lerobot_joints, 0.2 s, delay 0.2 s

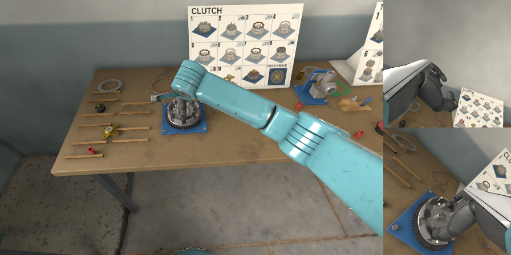R joints 69 8 -65 81 23 -83 61, 600 -5 851, 0 2 -100, 100 0 0, 47, tips 16 4 124, 14 87 125, 6 45 62. L joints 68 46 -18 140 46 -84 106, 492 158 1238, 51 -78 -37, -86 -45 -24, 18, tips 17 -24 106, 17 -69 107, 6 -44 74. Torso joints 253. Base. Camera 165 -5 1300, 61 -4 -79, -7 -100 0
{"right_j1.pos": 68.5, "right_j2.pos": 7.8, "right_j3.pos": -64.9, "right_j4.pos": 80.8, "right_j5.pos": 23.4, "right_j6.pos": -83.4, "right_j7.pos": 61.0, "right_grip.pos": 49, "right_thumb_x.pos": 16.0, "right_thumb_y.pos": 3.7, "right_thumb_z.pos": 124.4, "right_index_x.pos": 14.2, "right_index_y.pos": 87.1, "right_index_z.pos": 125.2, "right_middle_x.pos": 6.2, "right_middle_y.pos": 44.8, "right_middle_z.pos": 62.5, "left_j1.pos": 68.4, "left_j2.pos": 45.7, "left_j3.pos": -17.6, "left_j4.pos": 139.9, "left_j5.pos": 46.1, "left_j6.pos": -83.6, "left_j7.pos": 105.9, "left_grip.pos": 19, "left_thumb_x.pos": 16.8, "left_thumb_y.pos": -23.7, "left_thumb_z.pos": 106.4, "left_index_x.pos": 17.4, "left_index_y.pos": -69.5, "left_index_z.pos": 107.1, "left_middle_x.pos": 6.3, "left_middle_y.pos": -43.6, "left_middle_z.pos": 74.3, "t1.pos": 252.8, "forward.pos": 0.0, "left.pos": 0.0, "turn_left.pos": 0.0}

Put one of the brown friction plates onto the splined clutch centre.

{"right_j1.pos": 72.2, "right_j2.pos": 10.9, "right_j3.pos": -62.9, "right_j4.pos": 85.1, "right_j5.pos": 27.8, "right_j6.pos": -87.6, "right_j7.pos": 59.6, "right_grip.pos": 50, "right_thumb_x.pos": 15.0, "right_thumb_y.pos": 4.0, "right_thumb_z.pos": 124.4, "right_index_x.pos": 15.2, "right_index_y.pos": 89.3, "right_index_z.pos": 125.2, "right_middle_x.pos": 6.2, "right_middle_y.pos": 42.8, "right_middle_z.pos": 69.7, "left_j1.pos": 68.6, "left_j2.pos": 45.6, "left_j3.pos": -17.7, "left_j4.pos": 139.9, "left_j5.pos": 46.1, "left_j6.pos": -83.7, "left_j7.pos": 105.9, "left_grip.pos": 19, "left_thumb_x.pos": 17.0, "left_thumb_y.pos": -23.1, "left_thumb_z.pos": 106.3, "left_index_x.pos": 17.4, "left_index_y.pos": -69.6, "left_index_z.pos": 107.1, "left_middle_x.pos": 6.1, "left_middle_y.pos": -43.6, "left_middle_z.pos": 74.9, "t1.pos": 252.3, "forward.pos": 0.0, "left.pos": 0.0, "turn_left.pos": 0.0}
